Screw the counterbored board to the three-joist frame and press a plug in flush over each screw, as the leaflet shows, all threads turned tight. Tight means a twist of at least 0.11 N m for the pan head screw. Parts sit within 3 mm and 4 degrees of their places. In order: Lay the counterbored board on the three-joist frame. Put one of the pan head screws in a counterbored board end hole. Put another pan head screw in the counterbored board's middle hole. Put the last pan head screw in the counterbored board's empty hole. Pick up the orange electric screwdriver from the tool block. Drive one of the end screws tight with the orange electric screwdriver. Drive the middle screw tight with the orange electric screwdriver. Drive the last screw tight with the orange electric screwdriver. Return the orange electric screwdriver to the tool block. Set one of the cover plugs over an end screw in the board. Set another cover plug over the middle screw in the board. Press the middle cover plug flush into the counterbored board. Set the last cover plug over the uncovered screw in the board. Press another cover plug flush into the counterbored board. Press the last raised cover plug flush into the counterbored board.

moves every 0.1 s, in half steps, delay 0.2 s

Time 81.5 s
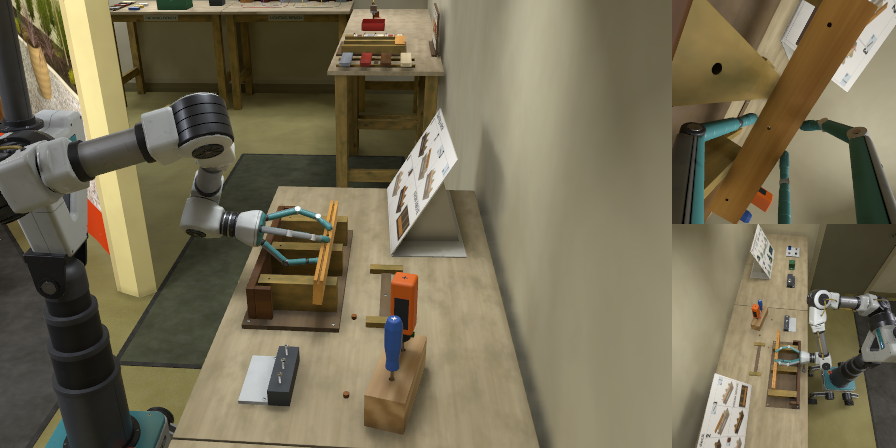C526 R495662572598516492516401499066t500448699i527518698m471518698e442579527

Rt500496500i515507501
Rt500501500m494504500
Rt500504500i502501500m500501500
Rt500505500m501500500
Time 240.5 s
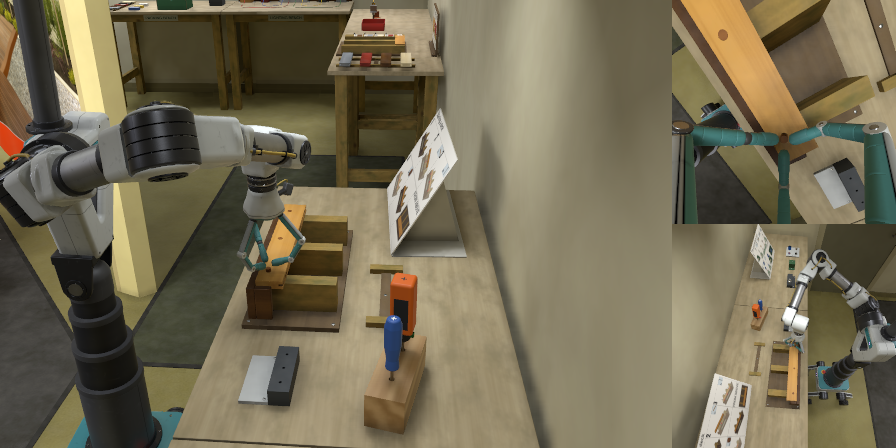C526 R465670550500600500544500410016t500486667i513507668m487507668e440566471

Rt500505500i495498500m505498500
Rt500505500m504497500
Rt500503498i497498498m503498498
Rt500508495i490494494m510494494
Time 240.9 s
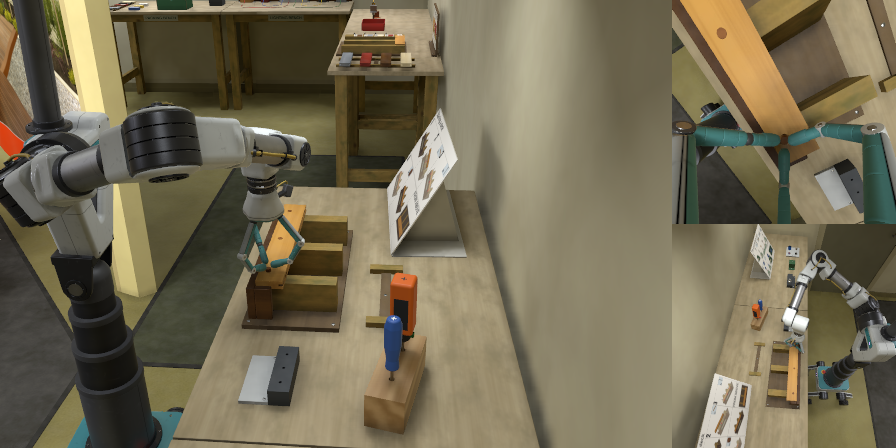C526 R464671550500600500544500410010t500489667i510506668m490506668e440567471

R499502502t500502499i498498499m503499499
R499504502t500504499i495497498m506497498
R499506502t500498502i502501502m498502502
R499508502t500498502
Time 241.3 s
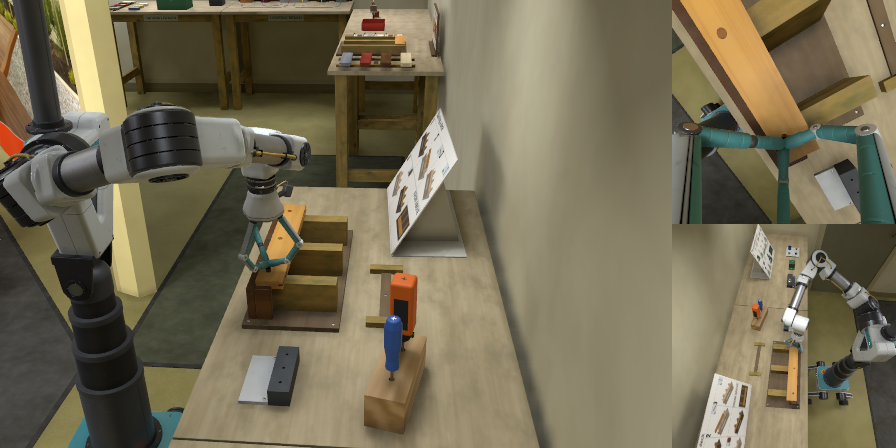C526 R464671550500600500544500410000t500494665i505503665m494503666e440567471

R497508501
R497508503
R497510503
R497512501
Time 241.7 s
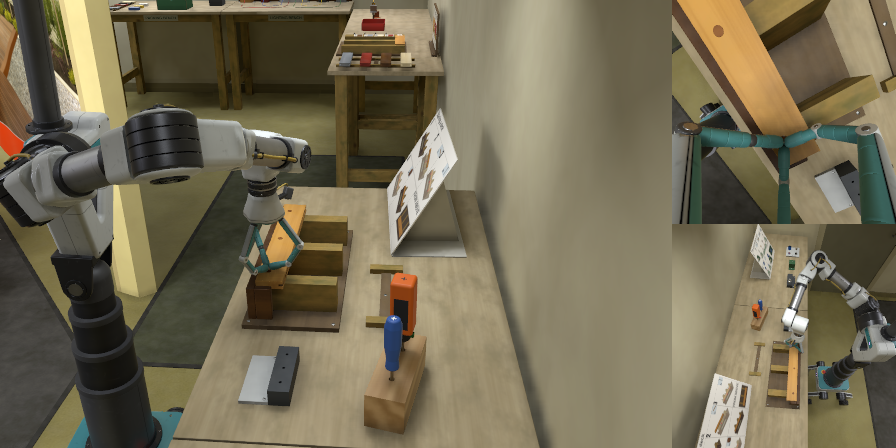C526 R465673550500600500544500410003t500492667i507504667m493504667e441567471

R497516501i500501501
R497518501t500499501
R497522501i501501502m499500502
R497524501t500498502
